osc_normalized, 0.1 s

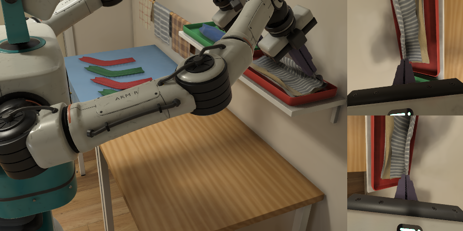R 739 -90 1163, 65 7 -75, 75 1 66, 2. L 733 128 1162, 65 -4 -76, -76 -2 -65, 2. Base. Camera 86 -823 1554, 31 81 -50, 93 -36 0

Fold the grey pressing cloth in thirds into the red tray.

[-0.015, 0.002, -0.023, 0.000, 0.000, 0.000, 1.00, -0.019, 0.002, -0.021, 0.000, 0.000, 0.000, 1.00, 0.000, 0.000, 0.000]
